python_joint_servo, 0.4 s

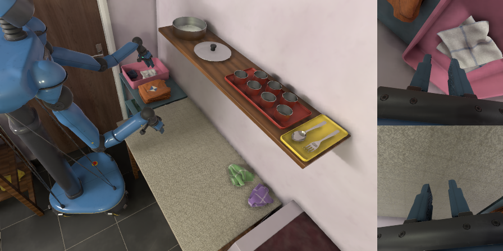R joints 12 8 117 12 -105 -32, 518 -263 98, 35 13 -93, -42 91 -4, 30. L joints 14 47 59 11 -86 18, 752 346 140, 37 -9 -92, -47 84 -27, 31. Torso joints 646. Base. Camera 136 -1064 1147, 40 53 -75, 84 -53 7
right.servo_j([0.206, 0.132, 2.044, 0.204, -1.838, -0.558])
right.gripper.move(0.030)
left.servo_j([0.251, 0.828, 1.032, 0.184, -1.509, 0.319])
left.gripper.move(0.031)
torso.move(0.646)
base.move(0.000, 0.000, 0.000)

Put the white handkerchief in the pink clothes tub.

left.servo_j([0.271, 0.848, 0.937, 0.263, -1.459, 0.010])
left.gripper.move(0.028)
